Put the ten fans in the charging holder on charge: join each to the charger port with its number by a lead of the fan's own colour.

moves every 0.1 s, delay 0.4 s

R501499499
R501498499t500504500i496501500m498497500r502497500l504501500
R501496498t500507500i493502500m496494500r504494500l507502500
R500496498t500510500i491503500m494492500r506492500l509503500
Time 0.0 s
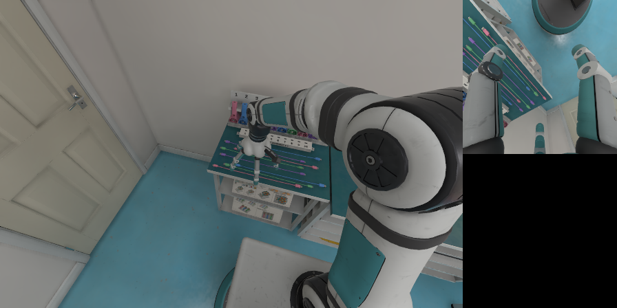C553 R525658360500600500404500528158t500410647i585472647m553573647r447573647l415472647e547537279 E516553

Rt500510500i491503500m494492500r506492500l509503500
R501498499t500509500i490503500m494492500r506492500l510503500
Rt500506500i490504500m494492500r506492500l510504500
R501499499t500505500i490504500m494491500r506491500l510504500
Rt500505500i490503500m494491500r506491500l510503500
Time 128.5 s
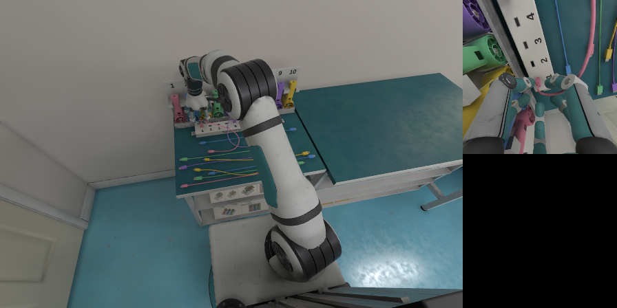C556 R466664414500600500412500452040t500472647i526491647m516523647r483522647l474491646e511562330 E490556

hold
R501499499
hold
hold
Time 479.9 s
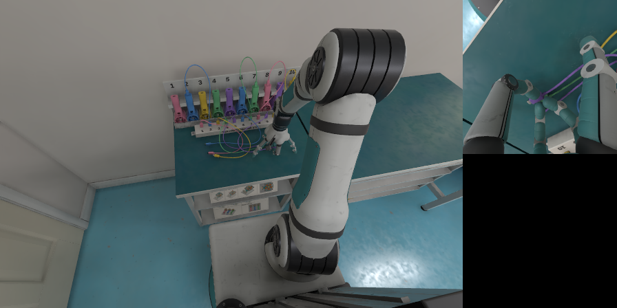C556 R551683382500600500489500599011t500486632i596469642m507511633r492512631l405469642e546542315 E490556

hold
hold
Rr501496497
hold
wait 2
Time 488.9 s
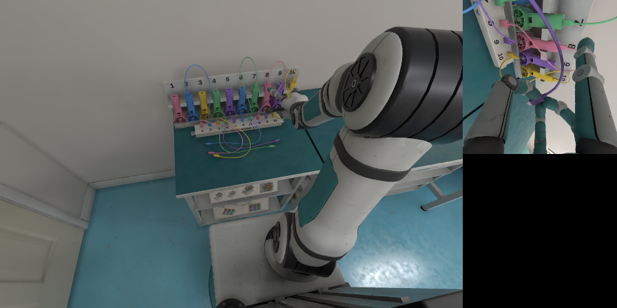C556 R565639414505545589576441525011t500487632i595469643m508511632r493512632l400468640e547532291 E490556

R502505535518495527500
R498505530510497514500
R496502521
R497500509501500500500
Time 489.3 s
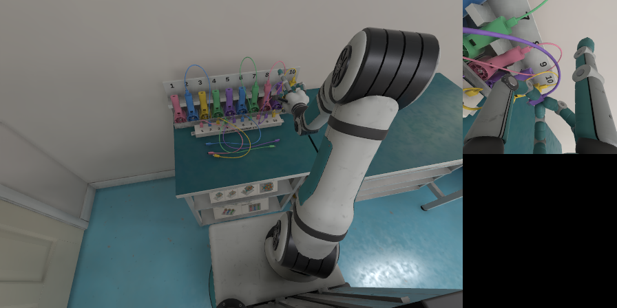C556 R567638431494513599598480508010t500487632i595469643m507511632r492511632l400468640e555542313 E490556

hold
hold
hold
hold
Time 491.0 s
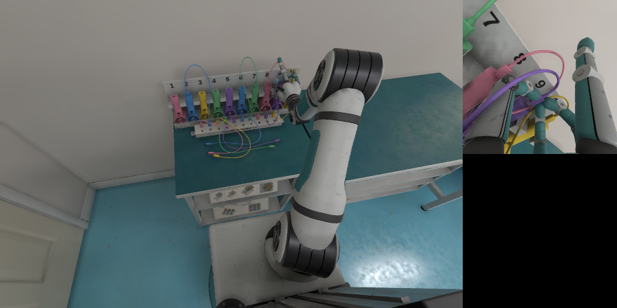C556 R564641455486499599599496514010t500488631i595469643m507511632r493511632l399468639e558559334 E490556

R500501498
hold
hold
Rm494490492r506490492
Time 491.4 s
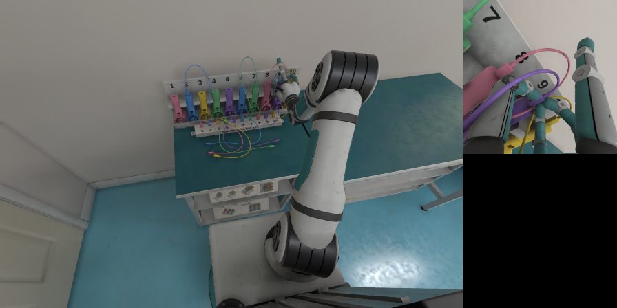C556 R563642456486498599599496514010t500488631i595469643m507512632r493511632l400468640e559561335 E490556

R501503498t500512491m494489491r506490491
R501505498
R501505498m493489491
R501506498
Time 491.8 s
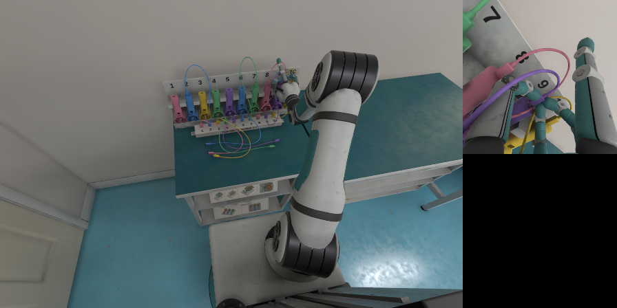C556 R563642456486498599599496514010t500488631i595469643m507512632r493511632l400468640e559561335 E490556

R501506498
R501506498
R501507498
R502507498
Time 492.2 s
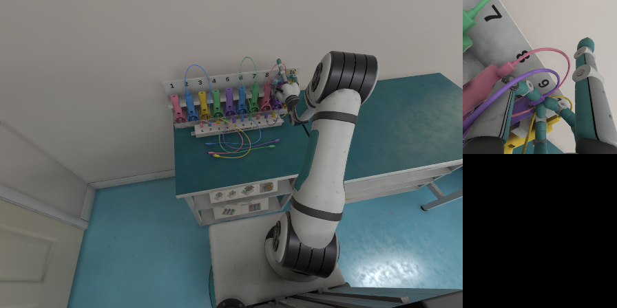C556 R564642456486498599599496514010t500488631i595469643m508511632r494511632l400468640e559561336 E490556

hold
R502508498
hold
hold
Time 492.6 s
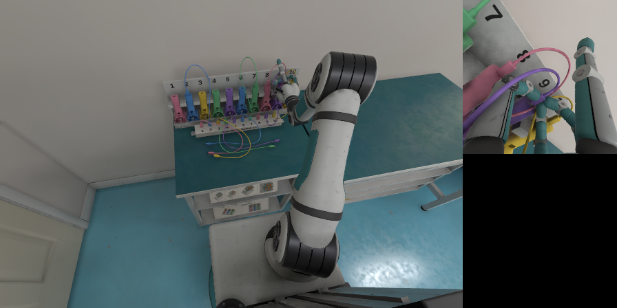C556 R564643456486497599599496514010t500488631i595469643m508511633r495511632l400468640e559562336 E490556

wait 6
R502509498
hold
R502510498
hold
hold
hold
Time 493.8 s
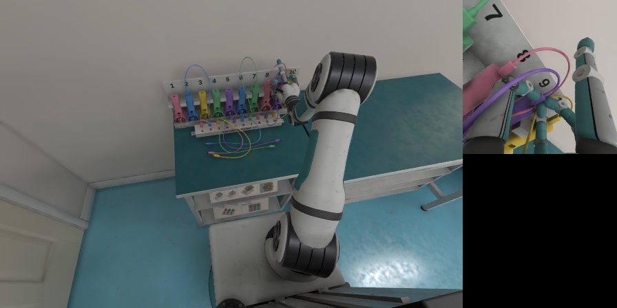C556 R564643456486497599599496514010t500488632i595469643m509511633r495511632l400468640e559562337 E490556

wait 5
R501504498498500499500
R501498499497500499500
R501496499
R501495498
Rt500512491m494490491r505490492
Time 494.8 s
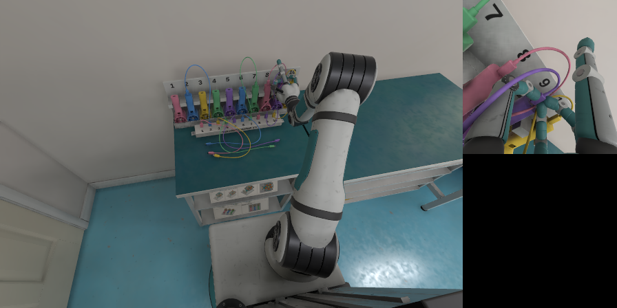C556 R564643456486497599599496514010t500487632i595469643m509511633r496511631l400468640e559562337 E490556

R501496499
R503498498499500503500
R506498497499500506500
R509499495499500508500
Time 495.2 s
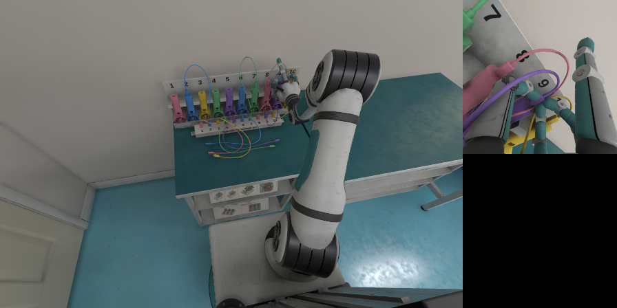C556 R564642455486500599599496514009t500488632i595469643m507511632r494511632l400468640e558560334 E490556

R511500494498500510500
R512500493498500509500
R511501493499500507500
R508503494499500504500
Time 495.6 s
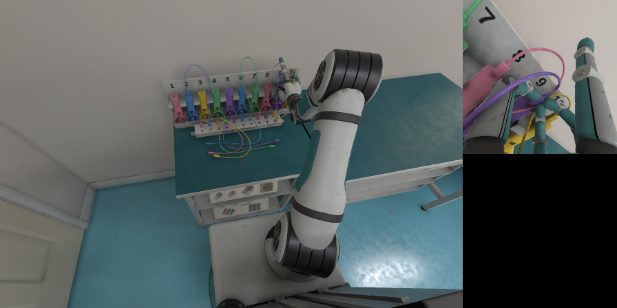C556 R565641455486500599599502514009t500487632i595469643m506512632r493511632l400468640e559559334 E490556

R504505496t500510492m497491494r506493494
R502503498t500509494m497492495r505494495
Rt500508494
R498495499501500498500
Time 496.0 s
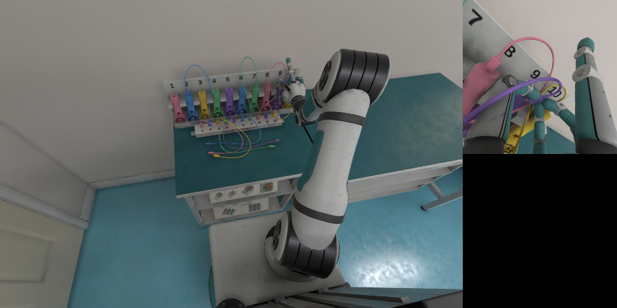C556 R569642453486501599598515514009t500487632i595469643m505512632r492510632l400468640e561559333 E490556

R495491499501500495500
R490492502502500491500
R487494505502500488500
R488498506502500490500
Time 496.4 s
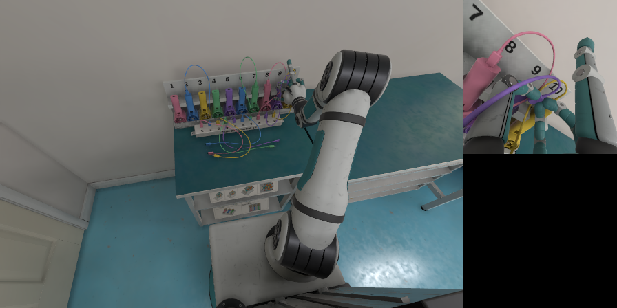C556 R570643452486501599598515514009t500487632i595469643m506512633r493510632l400468640e562560333 E490556

R492499505502500493500
R495499502501500496500
hold
hold
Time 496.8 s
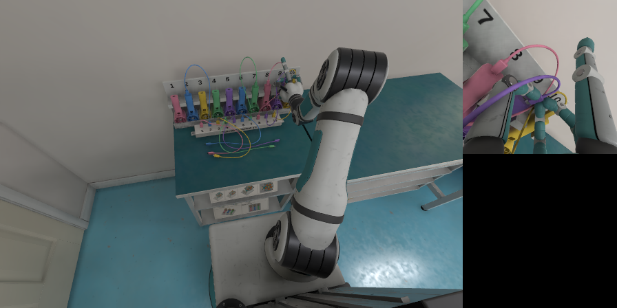C556 R565640454486501599599500514009t500487632i595469643m506512633r493510632l400468640e560558332 E490556

R501499500t500510493m496491493r505493494
Rt500511492m496490493r506492493
Rt500509494m497492494r504494495
hold
hold
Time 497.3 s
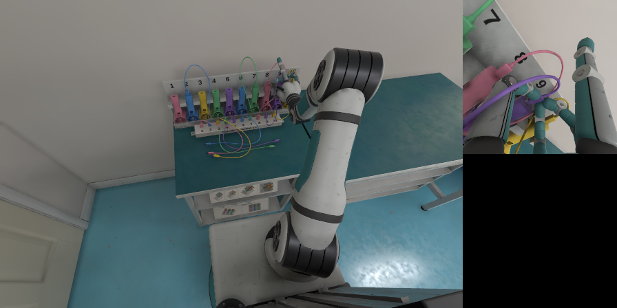C556 R564641455486500599599495514009t500487632i595469643m506512633r493510632l400468640e558559333 E490556

R502499499500500502500t500508494
R504499499500500504500
R504500500m497492495
R502501501500500501500m497492494
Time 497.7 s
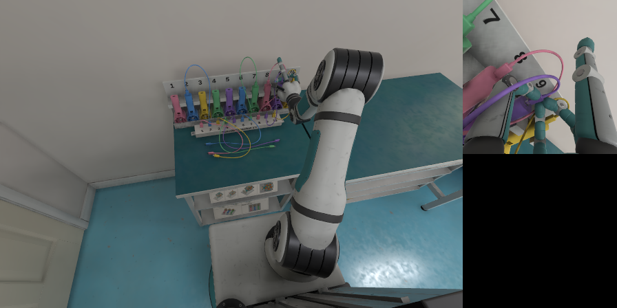C556 R564641455486501599599496514009t500488632i595469643m506512633r493510632l400468640e559559333 E490556

R501501501t500509493m496491493r505493494
R501502501t500510492r505492493
R500502500t500511492m495490492
R499502499500500499500
